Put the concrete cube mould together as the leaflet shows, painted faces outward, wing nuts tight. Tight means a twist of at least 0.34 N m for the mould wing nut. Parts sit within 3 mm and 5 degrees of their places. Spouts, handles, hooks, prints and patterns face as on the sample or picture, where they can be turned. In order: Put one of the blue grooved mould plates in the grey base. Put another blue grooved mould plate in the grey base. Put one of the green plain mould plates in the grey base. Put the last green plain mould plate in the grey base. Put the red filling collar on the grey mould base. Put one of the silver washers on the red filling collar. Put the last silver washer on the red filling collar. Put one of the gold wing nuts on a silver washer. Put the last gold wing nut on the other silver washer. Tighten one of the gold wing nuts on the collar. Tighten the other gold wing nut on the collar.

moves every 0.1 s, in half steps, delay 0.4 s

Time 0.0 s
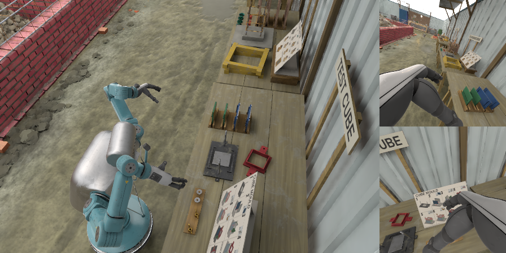C548 R481754418542565564570522432096t515488623i521606624m504606625e420771360 L451771560583555494498492400096t515512623i521394624m504394625e379786586

hold
R500498500 L500498500
R498492501e503496503 L498492501e491492497
R496482501e506490504 L496484501e484482495
R496474501e504484507 L496476501e480472496
R496470501e502478506 L498472501e480464496
R498464501499500498500e498472507 L498466501499500498500e478456497
R498456501e497464509 L498456501e478448497
R498450501e496460514 L498450501e479440494
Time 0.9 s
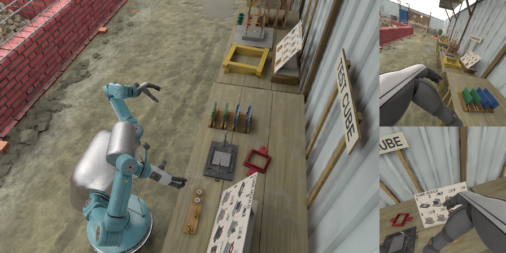C548 R480752418541565564570522432096t515488623i521606624m504606625e420770361 L450769561583555494498492400096t515512623i521394624m504394625e377785586

R500446500e497456516 L500446500e480438492
R500452500e494460513 L500452500e482442496
R500456500e493460511 L498456501e484444497
R500458500e492462509 L498458501e485446499
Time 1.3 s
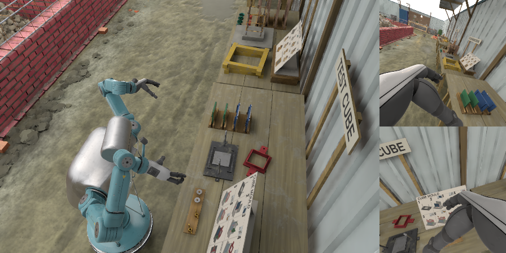C548 R480744418542565564571521432096t515488623i521606624m504606625e420763363 L450762561584554494498492400096t515512623i521394624m504394625e373775585

R500458500e492462509 L500458500e485446499
R500458500e492462509 L500458500e487446498
R500460500e494462508 L500460500e487446500
R500458500e492462509 L500458500e487446500
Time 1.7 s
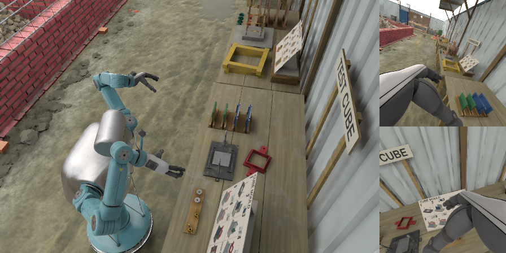C548 R479733418542565564571521432096t515488623i521606624m504606625e419754365 L450751561584554494498492400096t515512623i521394624m504394625e369763584

R500460500e492462507 L500460500e489446499
R500458500e492460509 L500458500e489446499
R500458500e492460509 L500458500e489446499
R500456500e495460510 L500456500e491444499
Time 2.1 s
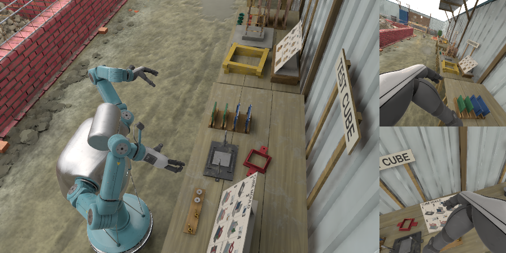C548 R479724418542565564571521432096t515488623i521606624m504606625e417746367 L450742561584554494498492400096t515512623i521394624m504394625e366751584

R502458499e494460508 L500458500e491444499
R502456499e492458509 L500456500e491444499
R500458500e494460508 L500456500e491444499
R500456500e494460508 L502454499e491444499
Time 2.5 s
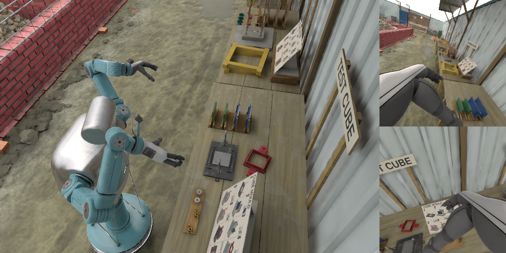C548 R479715418542565564571521432096t515488623i521606624m504606625e416738369 L450733561584554494498492400096t515512623i521394624m504394625e363739583

R502456499e495458510 L502454499e492444496
R502458499e495460510 L500458500e493446498
R502458499e494460508 L500458500e494446500
R500456500e494458508 L500456500e493446498
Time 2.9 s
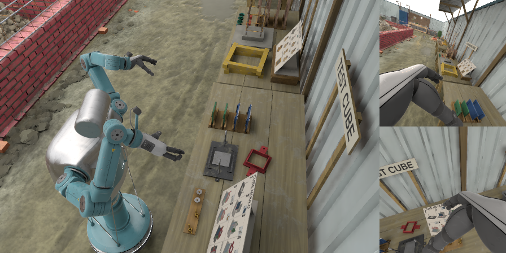C548 R479706418542565564571521432096t515488623i521606624m504606625e415729371 L450724561584554494498492400096t515512623i521394624m504394625e361727583

R500456500e495458510 L502456499e495446497
R502460499e496462508 L502460499e496448499
R502458499e497460509 L502458499e496448499
R500458500e497460509 L500458500e496448499
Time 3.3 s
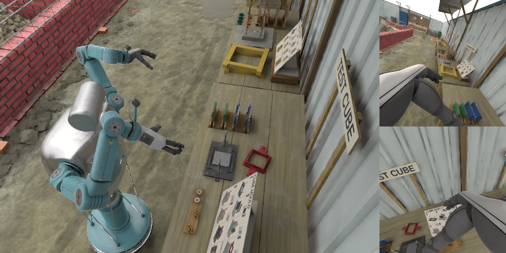C548 R480697418542565564571521432096t515488623i521606624m504606625e413720373 L450714561584554494498492400096t515512623i521394624m504394625e360715583

R500458500e497458509 L500456500e497448499
R502460499e498460507 L500458500e497450499
R502460499501500502500e499460509 L502458499e498450501
R502458499e499460509 L502458499501500502500e500450500
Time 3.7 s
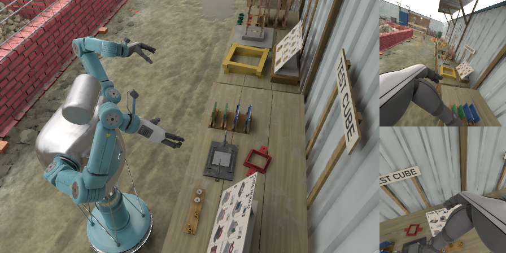C548 R480688418542565564571521432096t515488623i521606624m504606625e413712375 L450705561584554494498492400096t515512623i521394624m504394625e359704582

R502460499e499462509 L502460499e500452500
R503464501e500466506 L500462500e498456501
R501464502e502466506 L500462500e498456501
R500466500e502470506 L502466499e499456503
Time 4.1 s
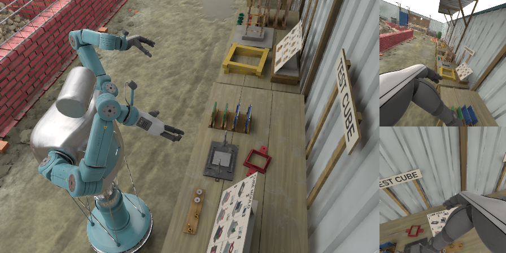C548 R480679418542565564571521432096t515488623i521606624m504606625e412703377 L450696561584554494498492400096t515512623i521394624m504394625e358693582

R502472499e503474501 L502472499e499458503
R502480499e505482503 L502480499e499468503
R502488499e506492504 L500488500e499482503
Re506498506 L500494500
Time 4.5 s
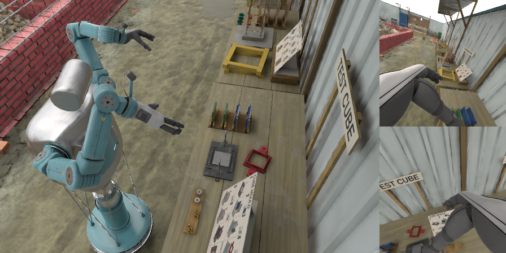C548 R481670418541565564570521432096t515488623i521606624m504606625e412695378 L450688561583555494498492400096t515512623i521394624m504394625e358683582

hold
hold
L500498500
hold
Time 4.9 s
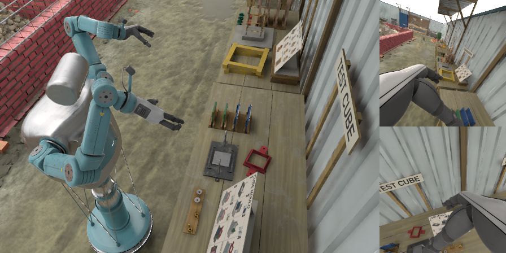C548 R481666418541565564570521432096t515488623i521606624m504606625e413691379 L451683560583555494498492400096t515512623i521394624m504394625e358676583

hold
B502502498
B507508490
B514517478
B522527465
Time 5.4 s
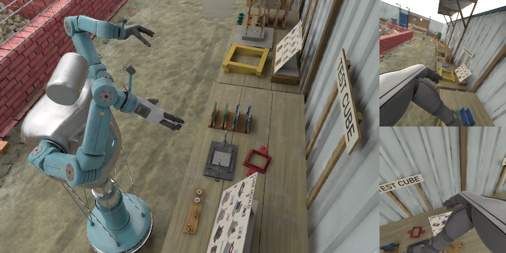C548 R481666418541565564570521432096t515488623i521606624m504606625e413692379 L451683560583555494498492400096t515512623i521394624m504394625e358676583

B530535455
B536540448
B539543443
B541545441
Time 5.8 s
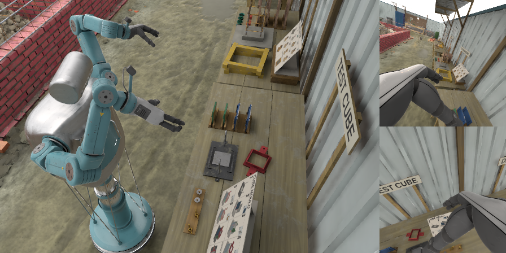C548 R482666416545565562567521429096t515488623i521606624m504606625e414692381 L459682560583555490493492401096t515512623i521394624m504394625e365676586

B541545441
B539543443
B535539448
B529533456
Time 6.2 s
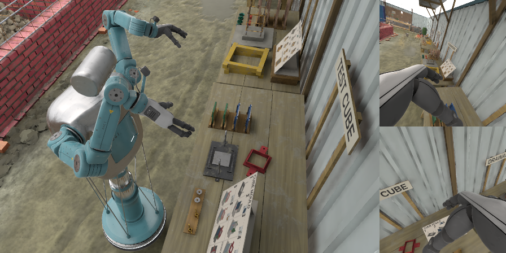C548 R492666410554565553554521419096t515488623i521606624m504606625e418692386 L493683556580555476477492403096t515512623i521394624m504394625e402676596

B522526466
B515518477
B507508489
hold
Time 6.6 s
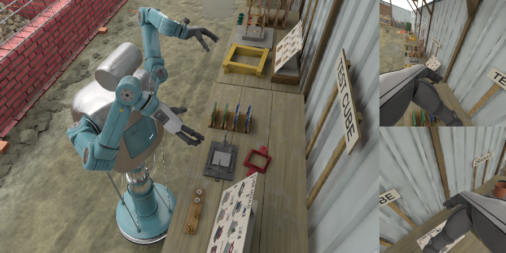C548 R501666403562565543540521411096t515488623i521606624m504606625e423692392 L527683546575555463461492408096t515512623i521394624m504394625e444676601

hold
hold
hold
hold
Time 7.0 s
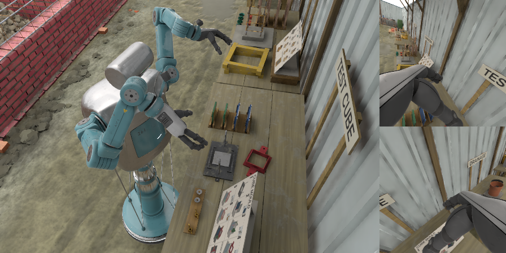C548 R504666400565565540534522409096t515488623i521606624m504606625e425692394 L538683541572555459455492411096t515512623i521394624m504394625e463676601

hold
hold
hold
hold
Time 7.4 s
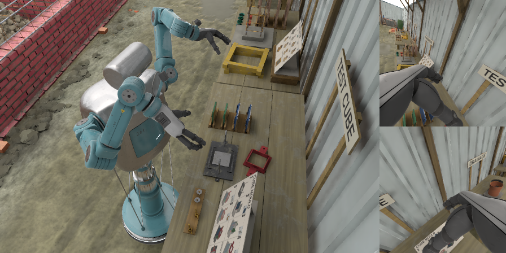C548 R503666399565565540534521409096t515488623i521606624m504606625e425692394 L537683541573555459455492411096t515512623i521394624m504394625e462676601

hold
Lm500503500
Li498500500m500520498
Li496500500m500547483
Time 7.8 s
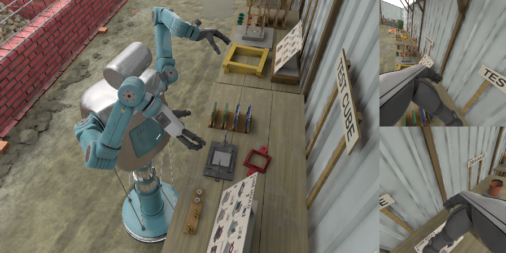C548 R502666399565565540534521409096t515488623i521606624m504606625e425692394 L537683541573555459455492411096t515512623i521394624m504394625e463676601

Li495500500m502556459
Lm502539454
Li498500500m502515467
hold
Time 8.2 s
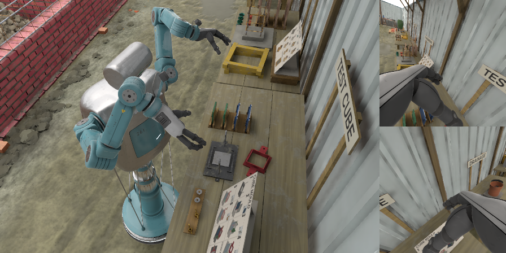C548 R503666399565565540534521409096t515488623i521606624m504606625e425692394 L537683541573555459455492411096t515512623i520394624m504407624e463676601

hold
L508514504501502502500t500499500i499501500e523512513
L514532510502506506500t500494501i499507501e549530526
L524550515504510511500t500489501i500511501e564544533
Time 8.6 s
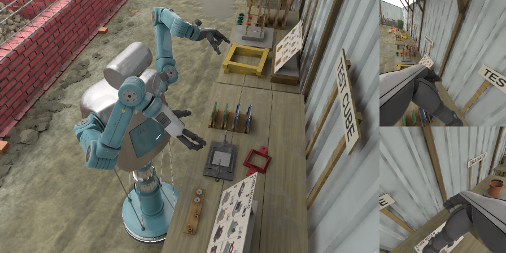C548 R503666399565565540534521409096t515488623i521606624m504606625e425692394 L537683541573555459455492411071t515512623i516396624m506456577e463676601

L530560520507512515500t500485501i500514501e558552533
L535572524510516518500t500487500i500513500
L538580525513520521500t500488500i500513500
L542584526516522522500t500487500i500512500
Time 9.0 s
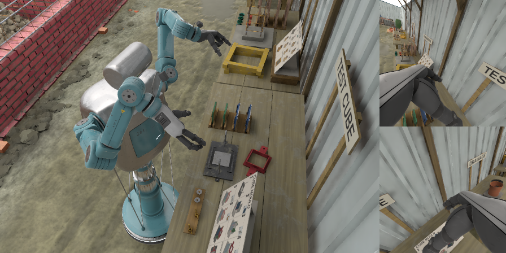C548 R502666399565565540534521409096t515488623i521606624m504606625e425691394 L539687542570557457453492412065t515508624i515400625m506456575e467679604

L545586527519524525500t500486500i500513500
L544588525522526527500t500489500i500511500
L542588526523528526500t500491500i500505500
L542586526525530525500t500499500i500504500
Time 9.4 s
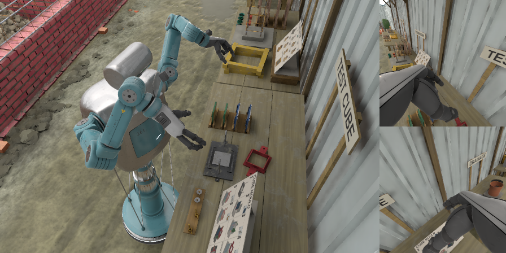C548 R503666399565565540534521409096t515488623i521606624m504606625e425692394 L546704547555569454443491418041t515492624i515417625m506456575e479692611

L544586525528530526500t500498500
L544588525532532525500i500503500
L544588523535534522500t501490498i501510498m500500498
L544588523536534520500t500499500i500501500m500500499
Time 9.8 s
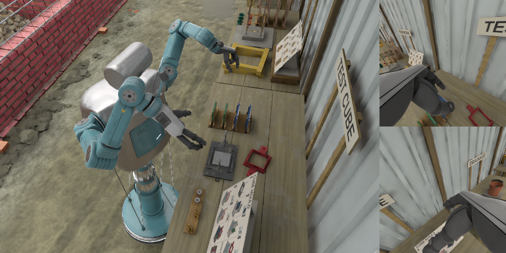C548 R503666399565565540534521409096t515488623i521606624m504606625e425692394 L554723553531585457429491430022t515479624i515428625m506456575e484703614

L543588521537534517500t499500500i500498500
L541590522539534514500t499503501i499495501m500500501
L541590520540536512500
L540590518539536508500
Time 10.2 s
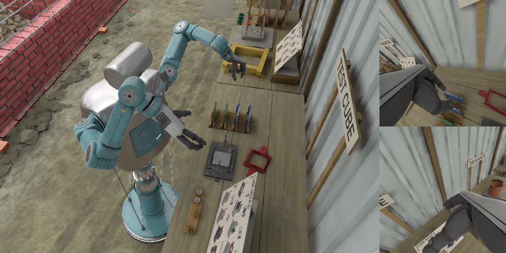C548 R503666399565565540534521409096t515488623i521606624m504606625e425692394 L563742558506596474416491447014t516474624i516434625m506456574e490704613

L538590519538534506500
L536592520537534504500
L536592520539534502500
L536592520536532501500
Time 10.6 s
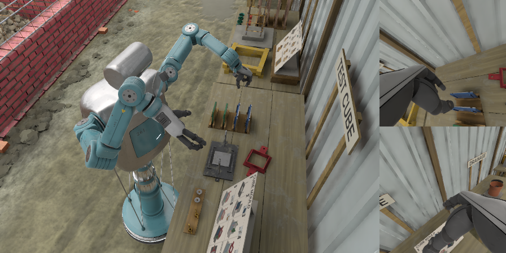C548 R503666399565565540534521409096t515488623i521606624m504606625e425692394 L571762564492600503405493469018t515477624i515430625m506456574e500706610

L536592520533530497500
L534594520532528495500
L532594519530528494500
L529590518525524494500
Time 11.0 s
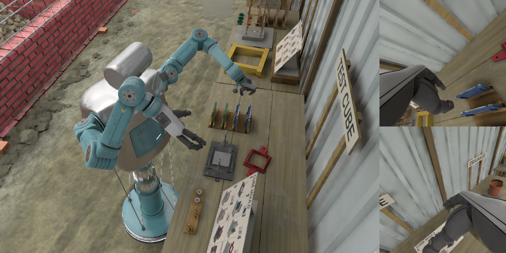C548 R503666399565565540534521409096t515488623i521606624m504606625e425692394 L579781570493594533400495492018t515477625i515430625m506456574e510712605

L525582517521520495500
L519570513515516495500
L516558509511512496500
L510540505508508497500
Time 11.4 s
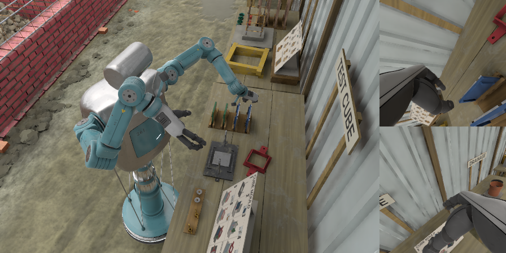C548 R503666399565565540534521409096t515488623i521606624m504606625e425692394 L587801575504584554401497512018t515477625i515430625m506456574e518722601

L505526503503504497500
L501512502501502497500
hold
hold
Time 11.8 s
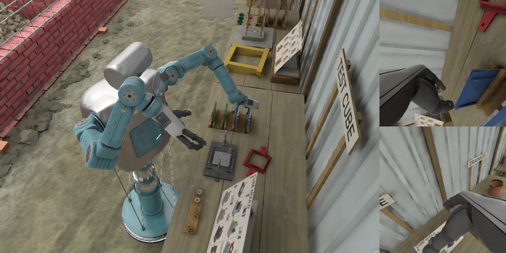C548 R503666399565565540534521409096t515488623i521606624m504606625e425692394 L591815578512578562402498522018t515477625i515430625m506456574e521732597

L501514504501500502500
L502530506501502504500
L500538506501502504500
L499540504
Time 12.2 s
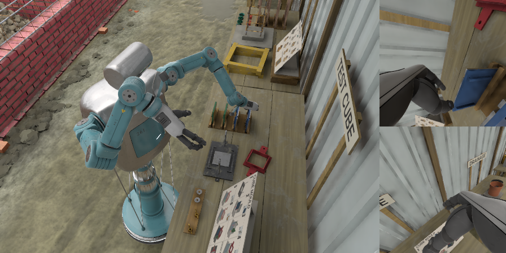C548 R503666399565565540534521409096t515488623i521606624m504606625e425692394 L591817578514577563403499523018t515477625i515430625m506456574e522734597

L501540502
L500538500
L500532500
L500526500
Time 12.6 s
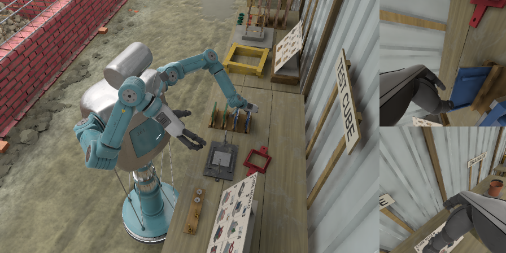C548 R503666399565565540534521409096t515488623i521606624m504606625e425692394 L592823579513576563403496524018t515477625i515430625m506456574e522737596

L500514500
hold
L500500500
hold
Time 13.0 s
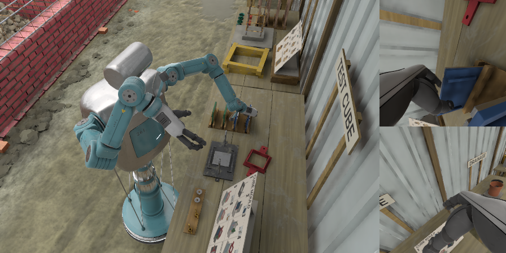C548 R503666399565565540534521409096t515488623i521606624m504606625e425692394 L592831579513576563403496524018t515477625i515430625m506456574e523743593

hold
Lt500493500i500505500
hold
Lt500494500i500506500
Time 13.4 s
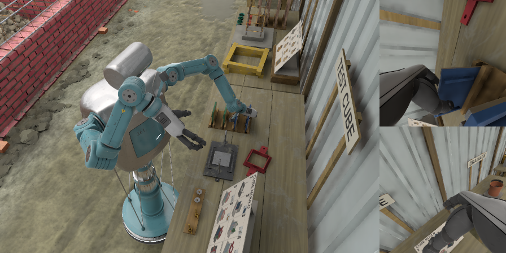C548 R503666399565565540534521409096t515488623i521606624m504606625e425692394 L591832579513576563403497524018t515477625i515430625m506456574e523744593

Lt500495500i500506500
Lt500496500i500506500
Lt500495500i501506500
Lt500500499i501506500
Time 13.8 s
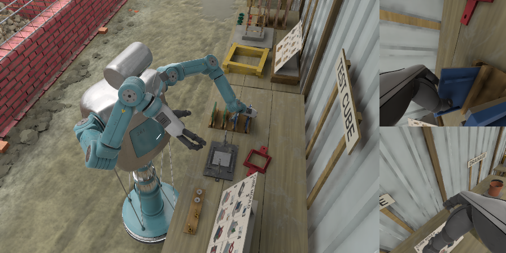C548 R503666399565565540534521409096t515488623i521606624m504606625e425692394 L591832579513576563403497524011t515471625i515434626m506456574e523744593

Lt500501500i501506500
Li501506500
Lt501492498i501506497
Lt502479493i503516493m500500497
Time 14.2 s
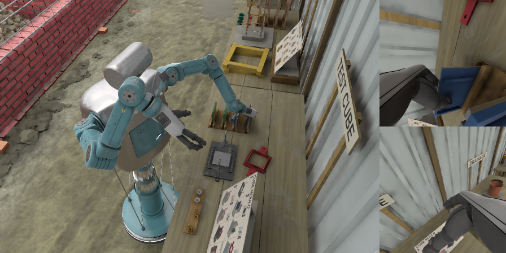C548 R503666399565565540534521409096t515488623i521606624m504606625e425692394 L591832579513576563403496524004t515467625i516441626m506456574e523744593

Lt503469487i504524487
Lt503469486i505528485m500500497
Lm500500497
Lm500500497e505494496
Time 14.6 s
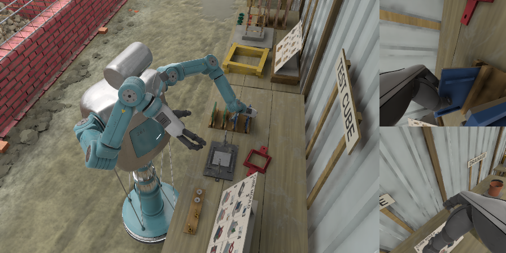C548 R503666399565565540534521409096t515488623i521606624m504606625e425692394 L592832579513576563403497524002t515468625i517445626m506456574e523744593

Lm500500497
Lt504471487m500500497e507488496
L500500500501500502500e510486492
Lm500500497e510486492
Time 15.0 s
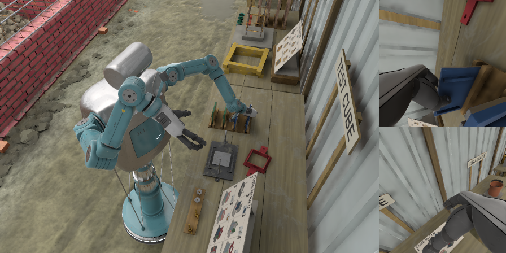C548 R503666399565565540534521409096t515488623i521606624m504606625e425692394 L591832579513576563403497524000t515465624i516445625m506456570e523744593

hold
Lm500500497e508488493
hold
Le511488490
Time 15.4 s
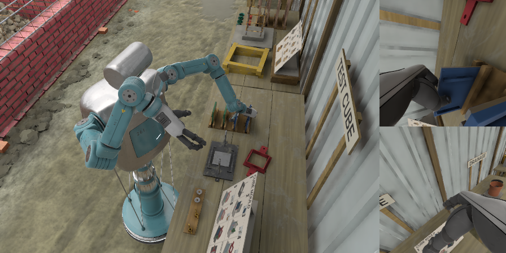C548 R503666399565565540534521409096t515488623i521606624m504606625e425692394 L592832579513576563403496524000t515465624i516445625m506456567e525742592

hold
L500496500e508486493
L498484501e503484501
L500470500
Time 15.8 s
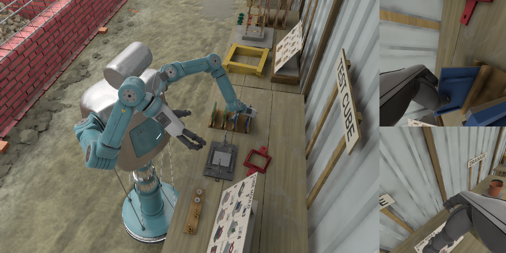C548 R503666399565565540534521409096t515488623i521606624m504606625e425691394 L592832579513576563403496524000t515465624i516445625m506456564e526740590

L500456500
L499450498
L498444494499504498500
L497446492500510500500
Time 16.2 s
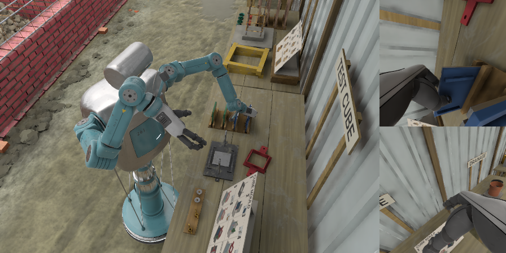C548 R503666400565565540534521409096t515488623i521606624m504606625e425692394 L591831579512577563403496525000t516465624i517445625m506456563e528737589

L489454480500520500500
L480460467500530500500
L472466455499542498500
L469472447499552498500
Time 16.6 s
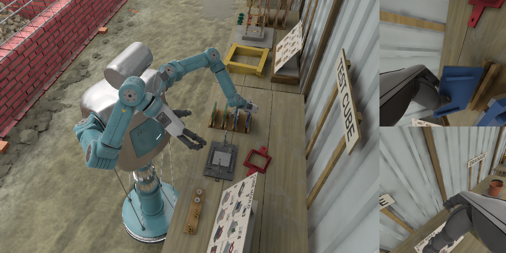C548 R503666400565565540534521409096t515488623i521606624m504606625e425691394 L591822579514577563404496526000t517465624i517445625m506456563e525734594

L467480446500558500500
L468484448500558500500
L469488451500560500500
L470490453498560501500
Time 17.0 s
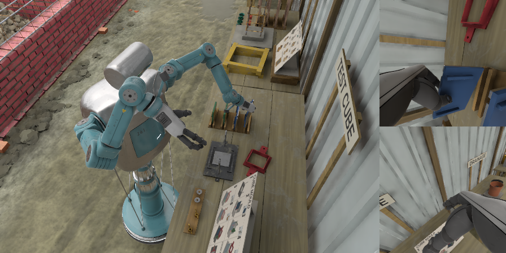C548 R503666400565565540534521409096t515488623i521606624m504606625e425692394 L588815572530577557413497550000t517465624i517445625m506456563e519730600

L470492455498560501500
L473492456497560499500
L474492460500560500500
L476494461500560500500
